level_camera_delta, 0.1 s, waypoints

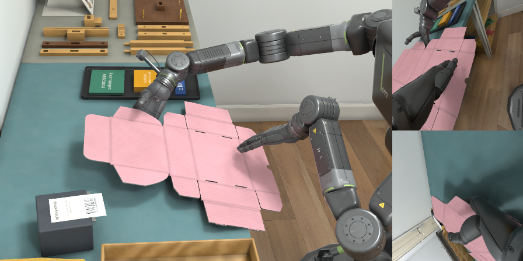R -117 853 1369, -22 -21 -95, -47 88 -9, 57, tips 15 11 125, 21 83 126, 4 83 125, -12 84 122, -28 86 110. L 260 924 1273, 4 100 -5, 79 -6 -62, 29, tips 55 -104 74, 27 -143 97, 4 -152 104, -18 -145 97, -40 -124 85. Base. Camera 1722, 3 55 84, 100 -5 0

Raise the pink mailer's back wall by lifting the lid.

R500500500500500500499t500501500i500500500r500500500 L444504514512477519501t499500500i500500500m500499498r500501500l500499499 B500500500
